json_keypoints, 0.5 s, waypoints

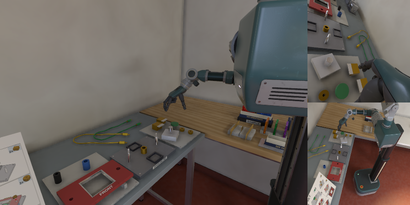R 352 -458 133, 0 -1 -100, 90 45 0, 96, tips 15 -12 123, 23 106 124, 6 106 125, -10 40 66, -22 39 60. Base. Camera 185 488 477, 29 -91 -31, -95 -30 -1
{"arm": {"points": [352.4, -457.3, 252.6, 300.5, -484.2, 132.8, 404.3, -432.6, 132.3], "thumb": [15.1, -12.3, 123.0], "index": [23.3, 105.5, 124.3], "middle": [6.2, 106.3, 125.3], "ring": [-9.9, 39.9, 66.2], "little": [-21.6, 39.5, 59.7]}, "base": [0.0, 0.0, 0.000]}

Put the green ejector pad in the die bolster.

{"arm": {"points": [353.2, -457.9, 223.2, 307.1, -481.5, 103.6, 398.6, -436.0, 102.9], "thumb": [15.2, -2.0, 123.9], "index": [24.2, 92.5, 125.5], "middle": [6.1, 96.5, 125.3], "ring": [-10.3, 40.1, 65.8], "little": [-21.4, 39.5, 59.6]}, "base": [0.0, -0.1, 0.000]}
